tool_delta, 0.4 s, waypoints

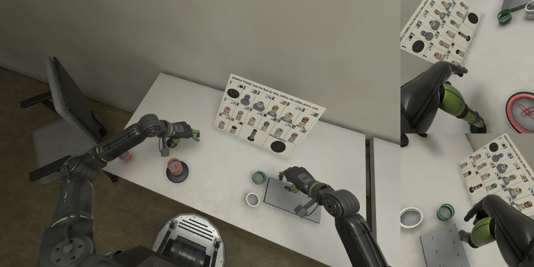R 332 726 133, -1 100 0, -37 0 93, 11, tips 15 28 124, 15 65 125, 7 44 74, -10 40 66, -22 40 59. L -69 736 312, -1 100 0, -94 -1 -34, 96, tips 15 12 123, 24 -106 124, 6 -106 125, -9 -40 66, -21 -39 59. Base. Camera 877, 0 90 44, 100 0 0

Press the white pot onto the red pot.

R500499500500500500499t500500500i500500500m500500500r500500500l500500499 L594382518500500519500t500500500i500500500m500499500r500500500l500500500 B500500500
